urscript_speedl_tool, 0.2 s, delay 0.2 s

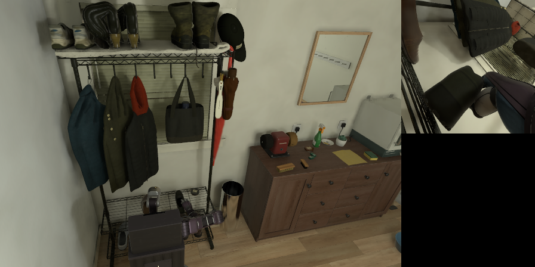R -82 1494 1435, -30 35 89, -48 -86 18, 0, tips 0 43 98, 17 32 98, 10 52 107, -10 44 100, -23 43 92. Camera 1561, 2 50 87, 100 -4 0

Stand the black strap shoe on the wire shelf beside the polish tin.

speedl(in_tool([0.010, -0.021, 0.009, 0.02, 0.01, 0.00]), a=5)
rq_move(255)
set_thumb([0.000, 0.000, 0.000])
set_index([0.000, 0.000, 0.000])
set_middle([0.000, 0.000, 0.000])
set_ring([0.000, 0.000, 0.000])
set_little([0.000, 0.000, 0.000])
